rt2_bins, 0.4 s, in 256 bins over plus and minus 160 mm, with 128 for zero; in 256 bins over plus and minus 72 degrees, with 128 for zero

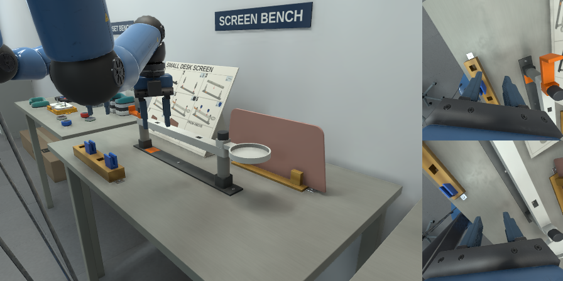R 410 -7 172, 0 0 -100, 81 -58 0, 46. L 455 335 149, 0 0 -100, 74 -68 0, 46. Base. Camera -95 -592 387, 74 59 -33, 62 -79 -2

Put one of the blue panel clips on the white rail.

0 98 190 95 127 128 152 129 128 128 128 128 128 128 130 128 128 128
